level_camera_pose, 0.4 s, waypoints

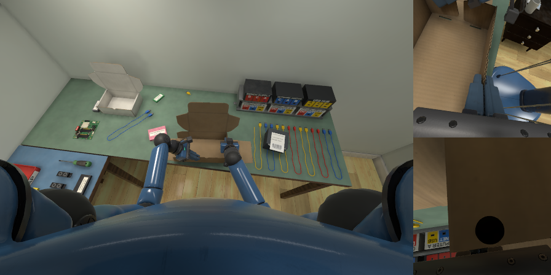R 121 826 423, 0 65 76, -100 -1 0, 7. L -54 811 310, 67 73 -8, 0 -11 -99, 6. Base. Head 0 62. Camera 880, 0 88 47, 100 0 0
R530706356500565576400499500007 L486703327567573492500489401006 B500500500 E500500

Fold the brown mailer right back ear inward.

R530708354502556583400500503007 L487703328568573492500490401000
